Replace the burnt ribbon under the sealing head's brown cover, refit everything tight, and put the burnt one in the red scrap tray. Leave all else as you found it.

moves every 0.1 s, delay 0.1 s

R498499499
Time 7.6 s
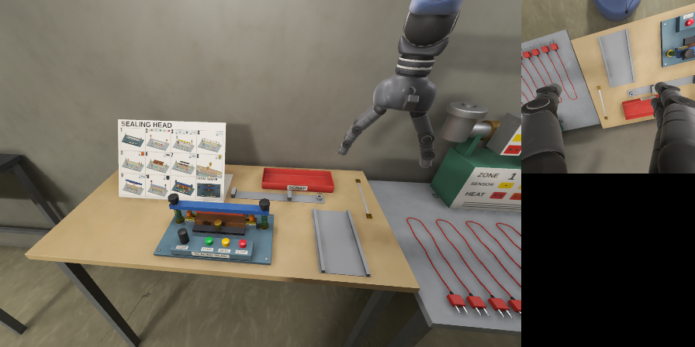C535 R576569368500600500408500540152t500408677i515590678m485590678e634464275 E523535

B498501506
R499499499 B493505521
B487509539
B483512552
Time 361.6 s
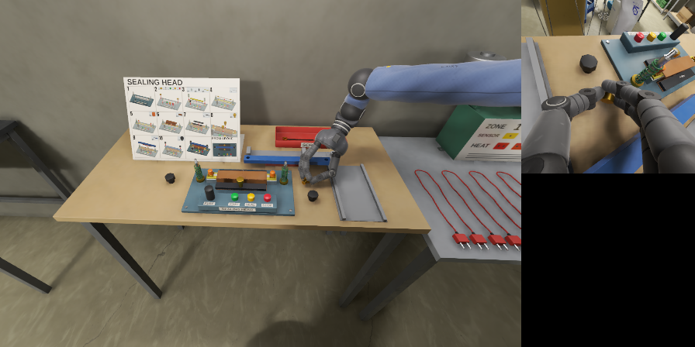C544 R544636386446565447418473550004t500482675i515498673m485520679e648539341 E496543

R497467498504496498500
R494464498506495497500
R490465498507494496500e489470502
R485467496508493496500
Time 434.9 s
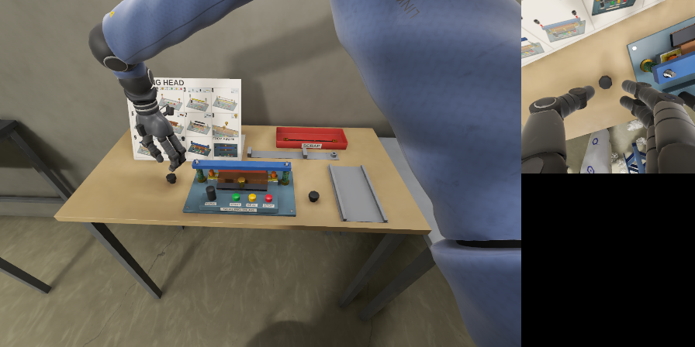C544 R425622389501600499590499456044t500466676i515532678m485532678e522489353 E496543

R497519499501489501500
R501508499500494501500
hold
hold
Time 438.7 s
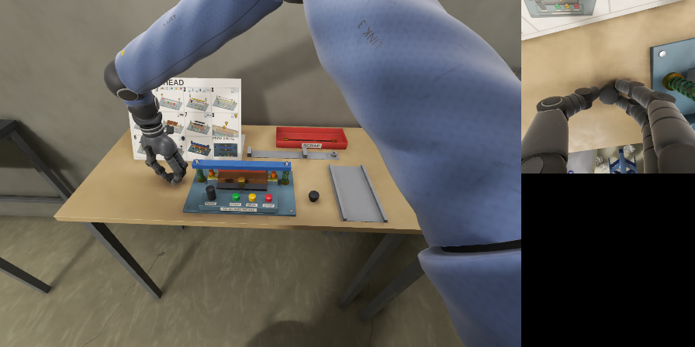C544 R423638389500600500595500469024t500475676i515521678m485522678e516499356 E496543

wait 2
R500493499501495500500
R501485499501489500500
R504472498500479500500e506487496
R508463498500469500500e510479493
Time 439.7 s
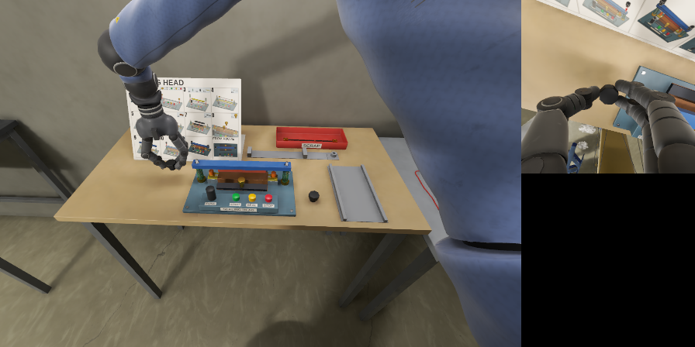C544 R429620389500600501596500529024t500475676i515521678m485522678e522482349 E496543

R535471497500456500500
R536475497500459500500
R531484497500465499500e513475482
R523495497499471499500e506484487
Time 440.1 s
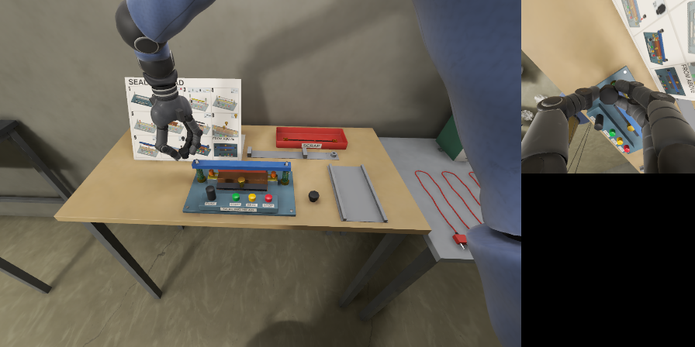C544 R443608388499600501560500580023t500476676i515520678m485522678e532466340 E496543

R513506498499479499500
R505510499500485500500
R500508499500492500500
hold
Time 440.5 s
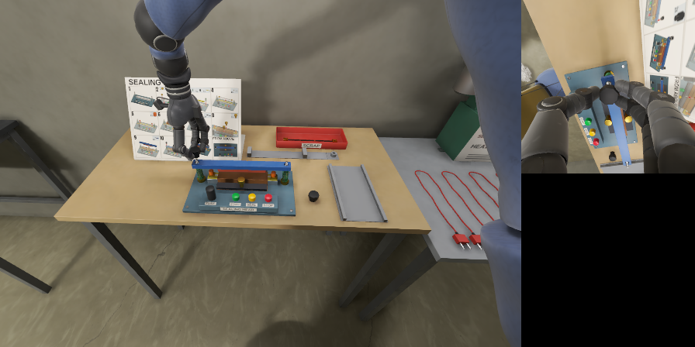C544 R450609388500600500530500595023t500476676i515520678m485522678e533461336 E496543

R499499499
hold
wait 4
R498499498
hold
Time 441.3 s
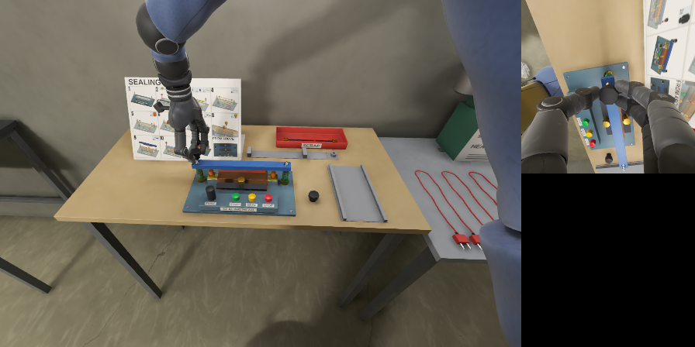C544 R450610388500600500528500596023t500476676i515520678m485522678e533462336 E496543

hold
hold
R499499500
R497500500
R497502500
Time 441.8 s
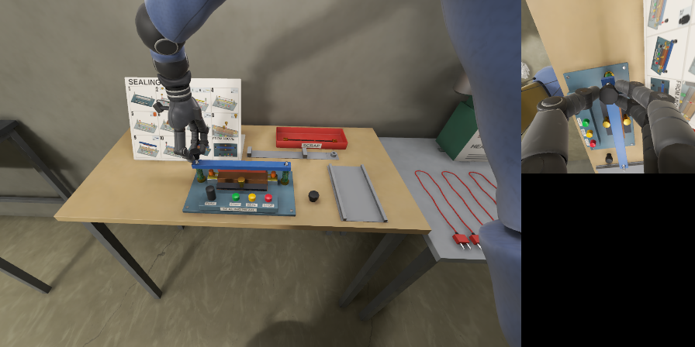C544 R450610388500600500528500596023t500476676i515520678m485522678e532462336 E496543

R498504499
R499505499
R499505499
R499498499
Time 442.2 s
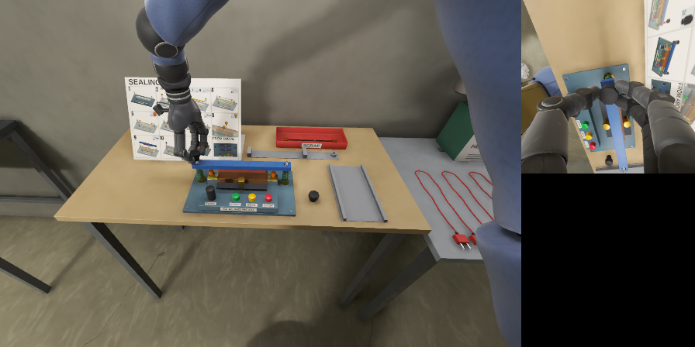C544 R450612388500600500528500596023t500476676i515520678m485522678e531463337 E496543

hold
hold
hold
hold
hold
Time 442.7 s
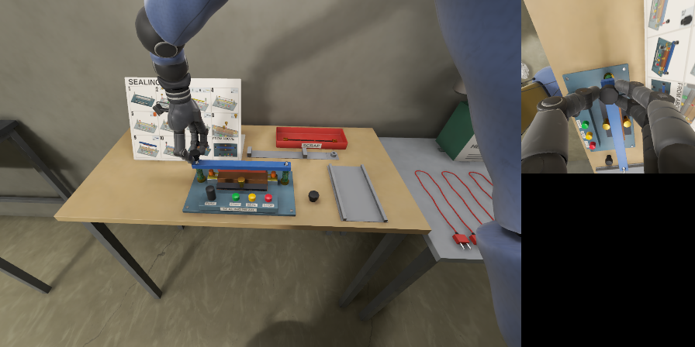C544 R449611388500600500528500596023t500476676i515520678m485522678e532463337 E496543

hold
R500500500
hold
R499501500
R498501499
R497500499
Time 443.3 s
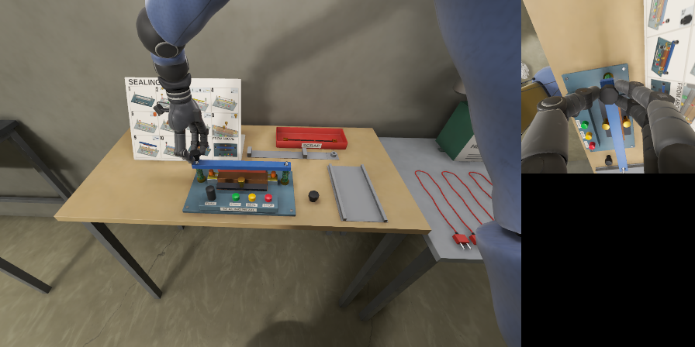C544 R449612388500600500528500596023t500476676i515520678m485522678e531463337 E496543

R497500498
R498500497
R499500497
R500500498
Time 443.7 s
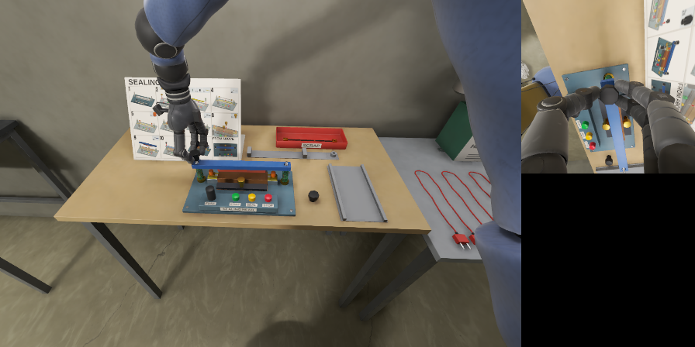C544 R449612388500600500528500596023t500476676i515520678m485522678e531463337 E496543

R500500498
R500500499
R500500500
R499500501
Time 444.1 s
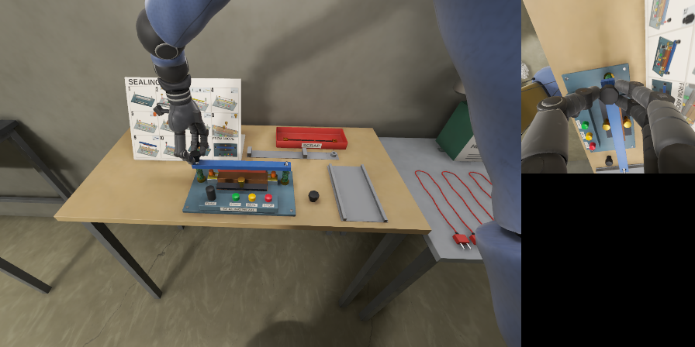C544 R450612388500600500528500596023t500476676i515520678m485522678e531463337 E496543

hold
R498500499
R498501498
hold
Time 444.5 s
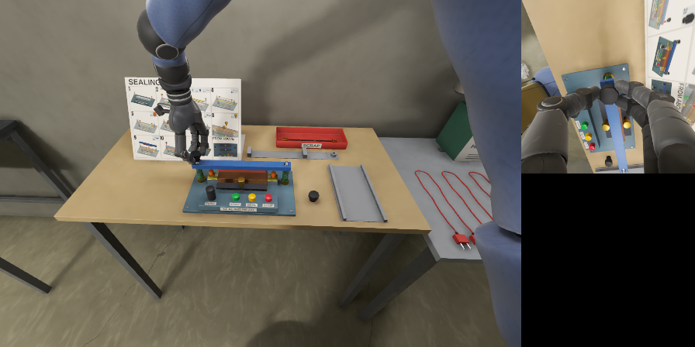C544 R450612388500600500528500596023t500476676i515520678m485522678e531464338 E496543

hold
hold
hold
R499500499
R499501499
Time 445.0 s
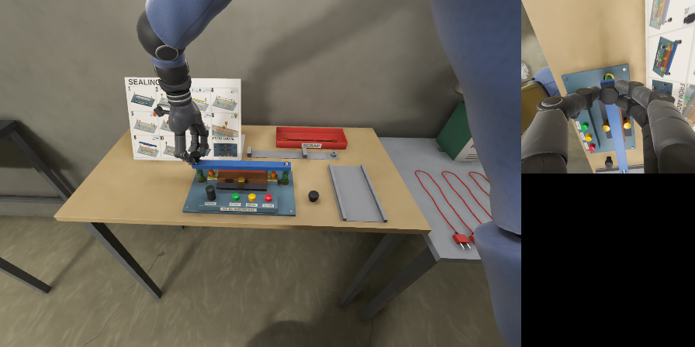C544 R449613388500600500528500596023t500476676i515520678m485522678e531464338 E496543

R499502499
hold
R499499499
hold
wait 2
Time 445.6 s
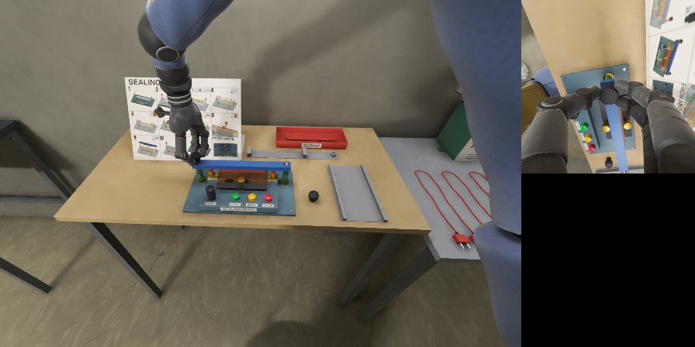C544 R450613388500600500528500596023t500476676i515520678m485522678e531464338 E496543

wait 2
R499499498500505500500
R499499497500511500500
R499500497500520500500t500511496i500492497m500490497e515518519
R499499498500530500500t500512496i500491497m500489497
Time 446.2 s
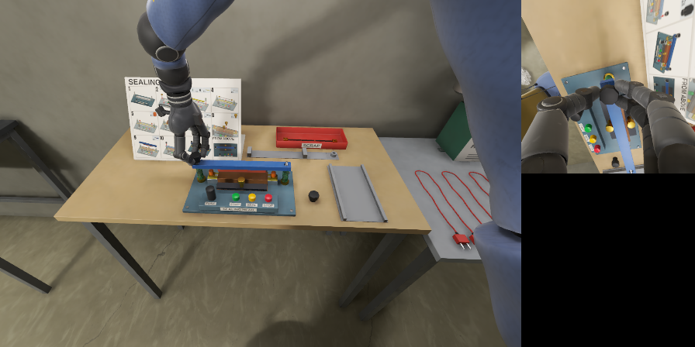C544 R450613388500600500538500592023t500476676i515520678m485523678e532464339 E496543

R499499499499542500500t500512496i500489496m500488496
R498499498499550500500
R497499499500554500500
R497499499500554499500
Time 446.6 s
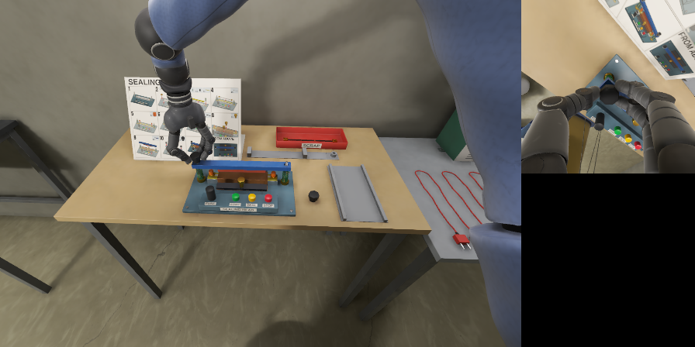C544 R450614388500600500585500553023t500476676i515520678m485523678e540472346 E496543

R497499499500555500500
R497499499500555500500
R498499499500554500500
R498499500500553500500e507521513
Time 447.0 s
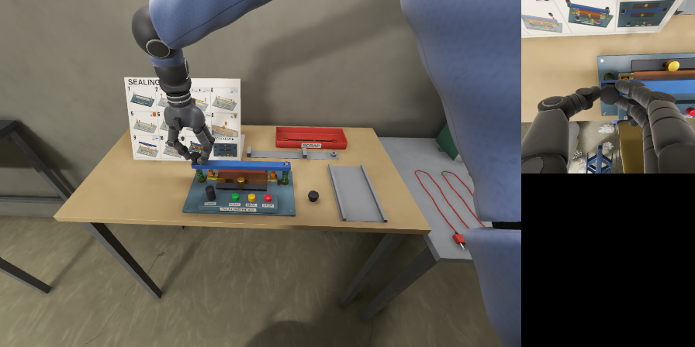C544 R449614388500600500597500476023t500477676i515521678m485523678e545481353 E496543

R497499500500552500500
R497499500500552500500
R497499500500549500500e505514508
R498499500500546500500
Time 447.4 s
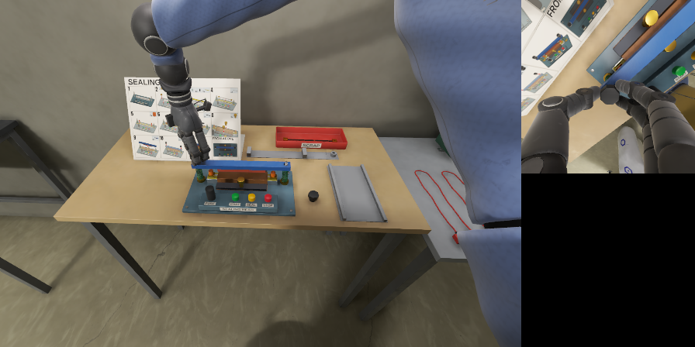C544 R450614388500600500554500416023t500477676i515521678m485523678e548489359 E496543

R498499500500546500500e504513507
R498499500500549500500
R498499500501551500500
R498499500501552500500e506519509
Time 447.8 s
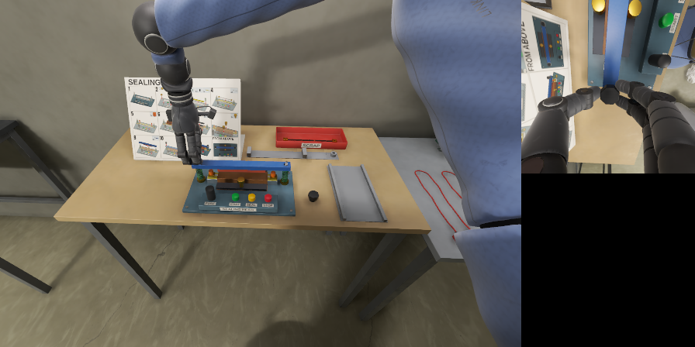C544 R450614389500600499489499401023t500477676i515521678m485523678e550494361 E496543

R498499500501552500500
R498499500500551500500
R498498500500550500500e504517507
R498499500501550500500
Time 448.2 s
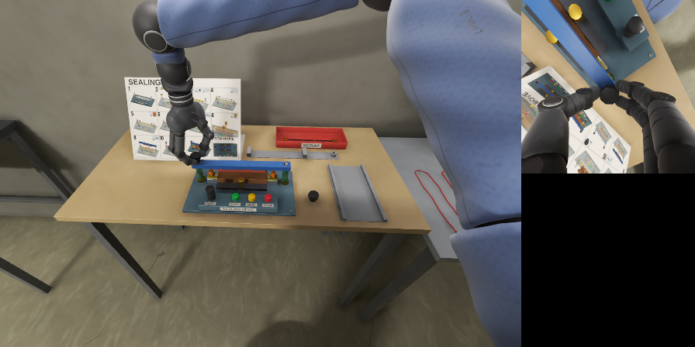C544 R451614388500600499424500435023t500477676i515521678m485523678e553502365 E496543

R498499500501550500500
R498498500500550500500e503515506
R499499500500550500500
R499499500500549500500
